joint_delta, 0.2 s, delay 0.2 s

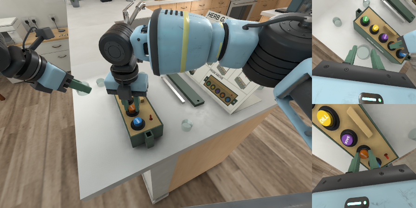R joints 126 5 -96 83 102 -86 88, 483 43 1010, 1 1 -100, -19 -98 -1, 25. L joints 123 58 -87 117 87 -63 21, 526 192 1074, 44 -38 -81, -65 -76 0, 41. Torso joints 433. Base. Head -6 47. Camera 179 -8 1343, 68 -7 -73, -10 -100 0

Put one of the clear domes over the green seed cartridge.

R501501502498503496498513 L499492500491499500499490 B500500500
